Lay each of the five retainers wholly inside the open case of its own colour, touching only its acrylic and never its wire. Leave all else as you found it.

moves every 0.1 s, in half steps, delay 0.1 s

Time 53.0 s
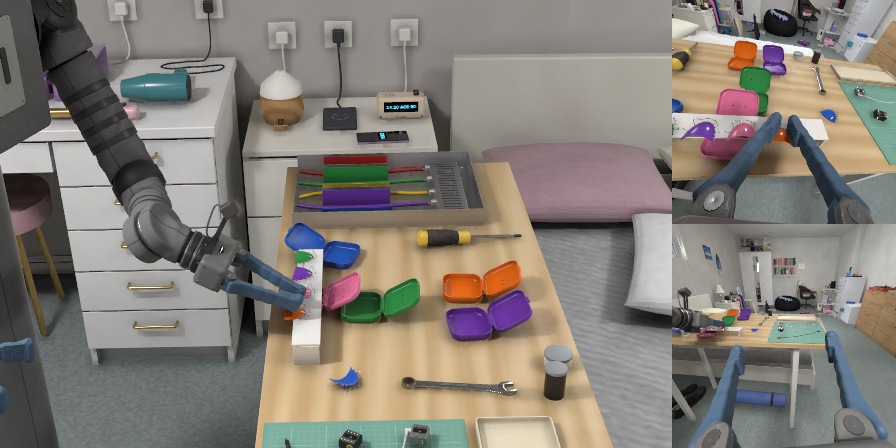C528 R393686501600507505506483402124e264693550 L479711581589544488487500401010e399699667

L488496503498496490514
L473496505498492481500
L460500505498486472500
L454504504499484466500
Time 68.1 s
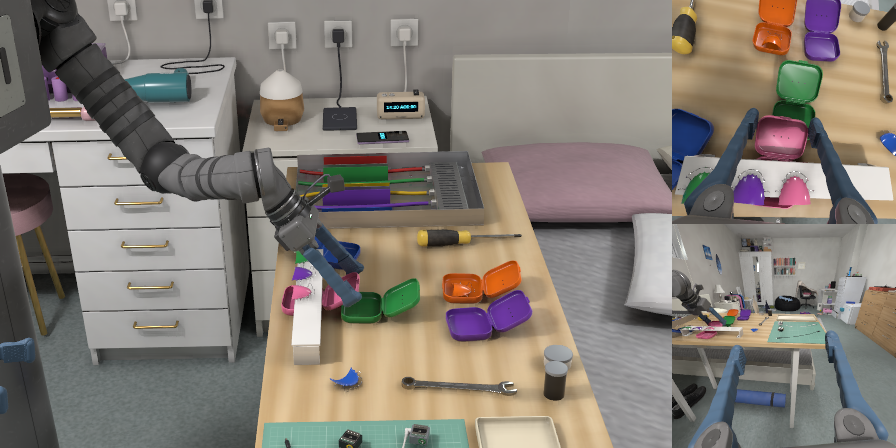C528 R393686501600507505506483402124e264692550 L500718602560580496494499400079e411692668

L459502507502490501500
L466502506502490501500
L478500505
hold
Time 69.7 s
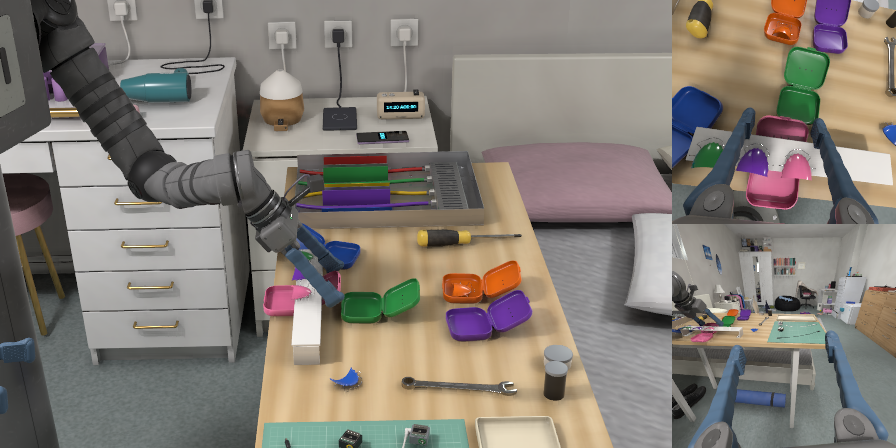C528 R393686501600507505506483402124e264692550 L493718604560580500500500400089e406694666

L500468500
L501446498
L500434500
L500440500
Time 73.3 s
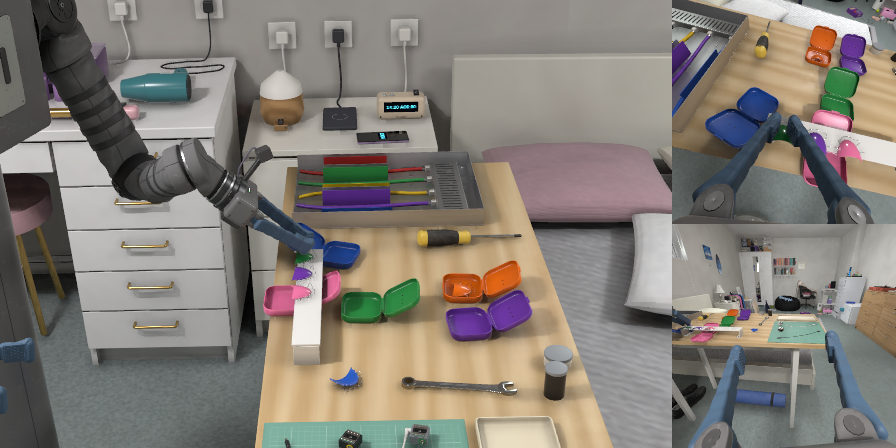C528 R393686501600507505506483402124e264692550 L481712627576564507509500400011e393704688

L494510504
L490506506
L488506507
hold
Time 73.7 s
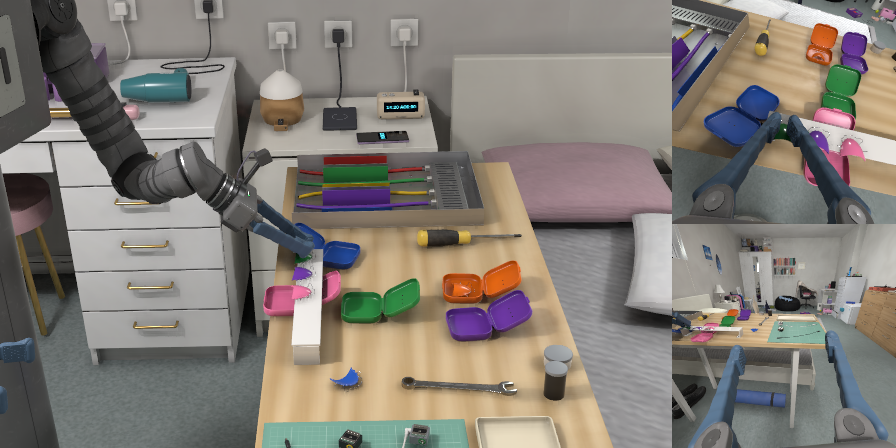C528 R393686501600507505506483402124e264692550 L481713627576564506509499400011e392705690

L494504504
L496496503
L497490501
L500488500
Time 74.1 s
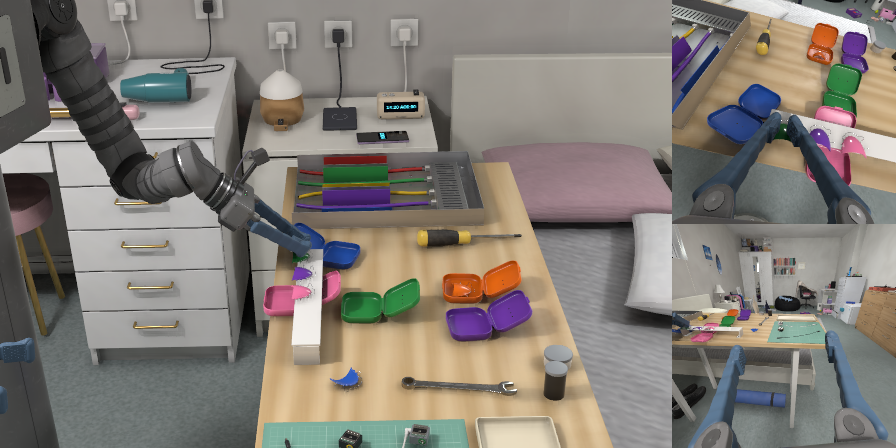C528 R393686501600507505506483402124e264692550 L480713628576564506509499400011e391705690

hold
hold
L500498500
hold
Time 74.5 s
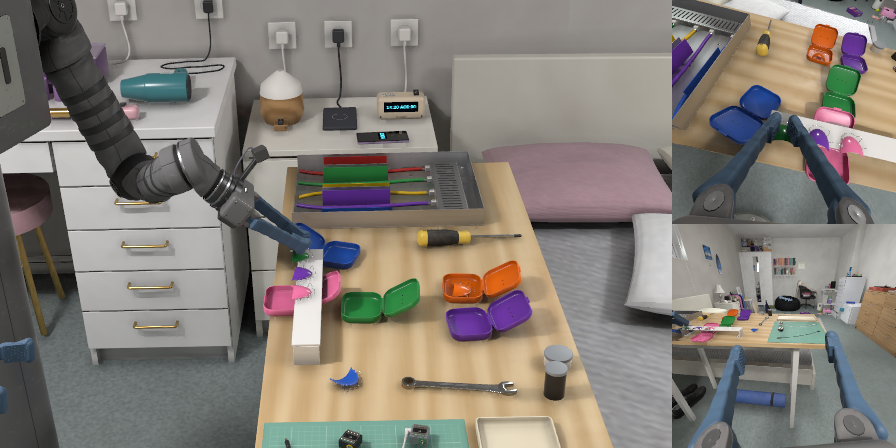C528 R393686501600507505506483402124e264692550 L480712628576564507509500400011e392705689

hold
L491498500501500498537
L483496498500500496500
L472498498501500494500
L466500497502500492500
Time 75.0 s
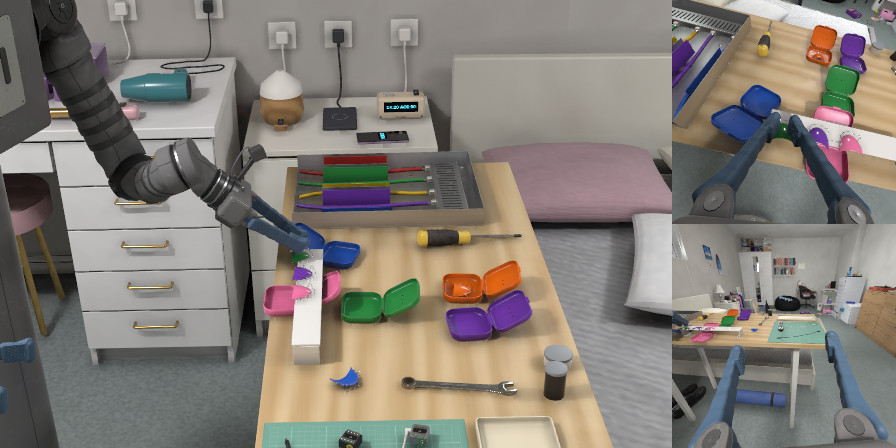C528 R393686501600507505506483402124e264692550 L478711628577564507509500400022e391705690

L464506496502500492500
L466512497502500492500
L475522497501500494500
L487526500
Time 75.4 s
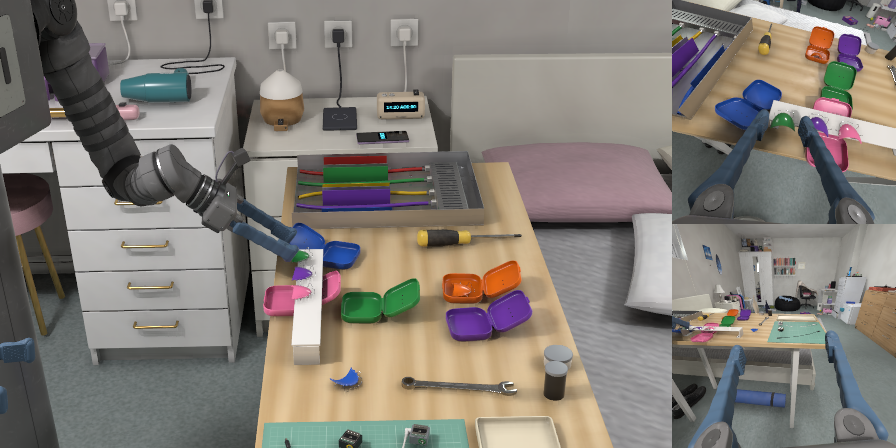C528 R393686501600507505506483402124e264692550 L473713628580560507509500400048e387706691

L500524500
L513520502
L517514502
L517508502
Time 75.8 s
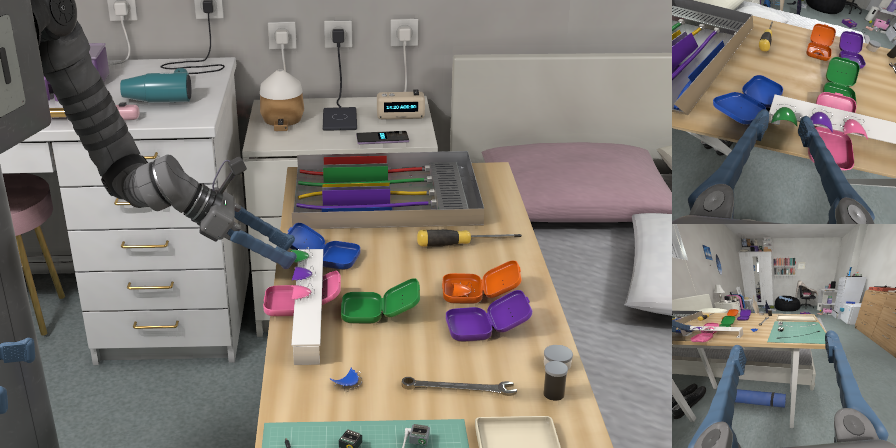C528 R393686501600507505506483402124e264692550 L473716628580559507509500400048e386706694

L511504501
L506502501
hold
hold
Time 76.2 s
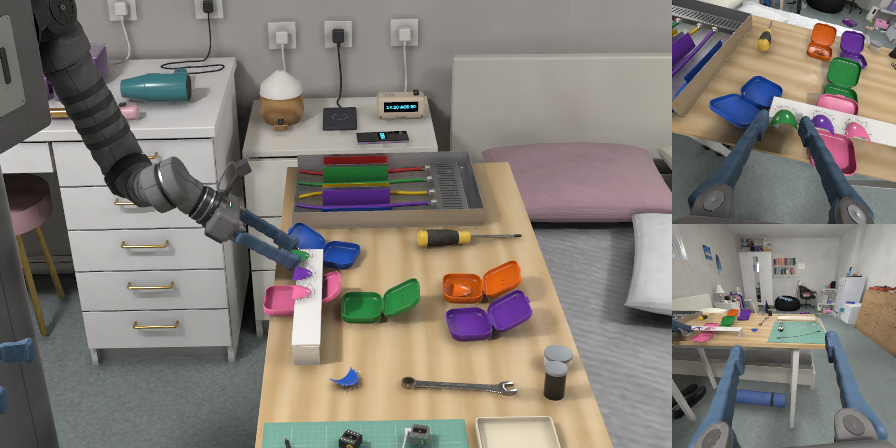C528 R393686501600507505506483402124e264692550 L474717628580559507509500400048e388706694

hold
hold
hold
L500500500501500498493
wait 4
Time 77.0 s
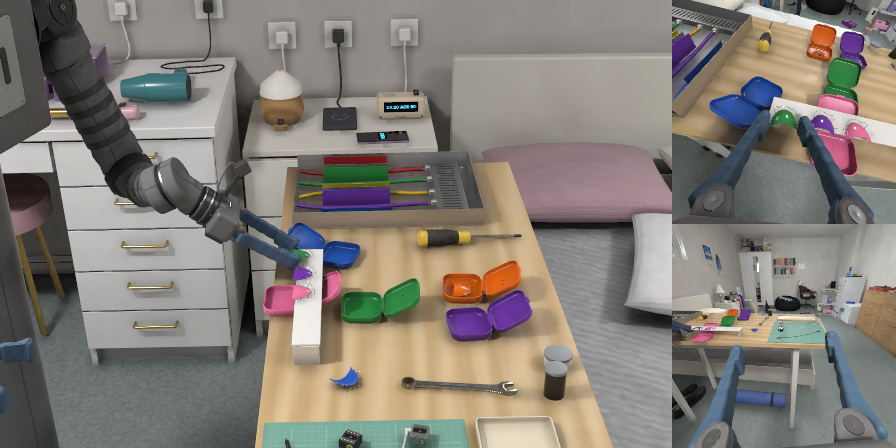C528 R393686501600507505506483402124e264692550 L474717628581559507509500400044e388706694

hold
L500500500500500500497
L500500500500500500497
L500500500500500500497
L500500500500500500497
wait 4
L506478492
L515458478499500502500
L539442452500508513500
L561444427501518525500
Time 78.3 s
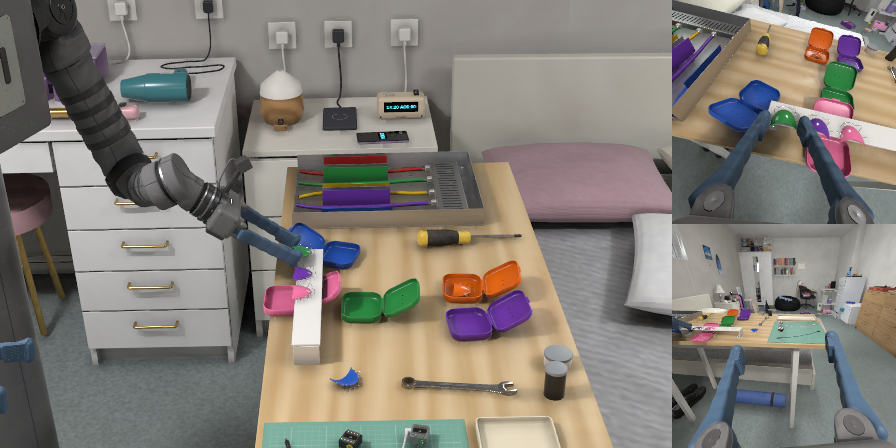C528 R393686501600507505506483402124e264692550 L476712625580560507508500400044e390705690

L582454408501526534500
L591470397502530538500
L593490394501532540500
L590512395501532540500
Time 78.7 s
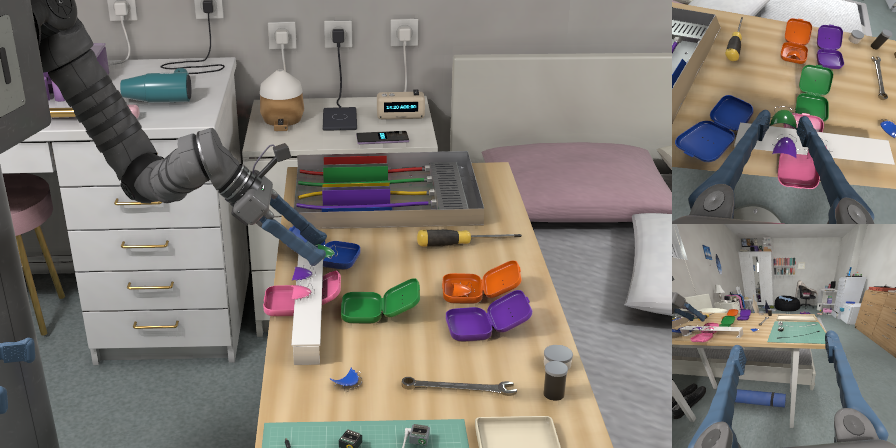C528 R393686501600507505506483402124e264692550 L488707612569572499496502400044e400700677

L575532414501528536500
L554546437500524529500
L533548465499516520500
L517542484
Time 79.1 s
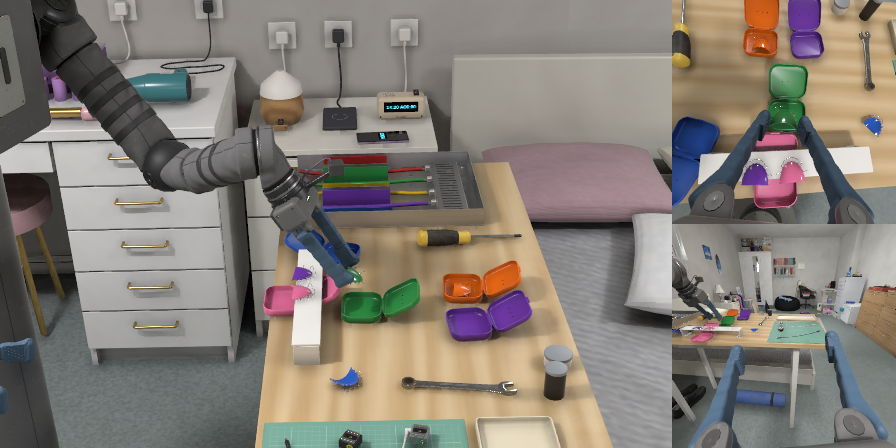C528 R393687501600507505506483402124e264692550 L499711599554584491481501402044e414689665

L507528495
L501516498499502502500
L500508500
hold
